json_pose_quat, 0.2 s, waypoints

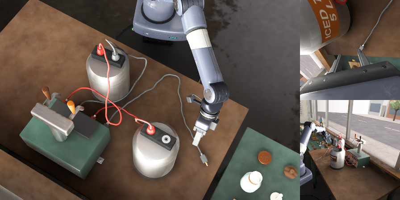R 702 237 158, 44 -11 -89, -83 32 -45, 46. Camera 1224 89 1590, -41 -3 -91, -15 99 3
{"arm": {"position": [0.702, 0.237, 0.158], "rotation": [0.155, -0.556, 0.797, -0.177], "gripper": 0.046}}

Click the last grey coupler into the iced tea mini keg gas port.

{"arm": {"position": [0.709, 0.251, 0.134], "rotation": [0.171, -0.476, 0.856, -0.107]}}
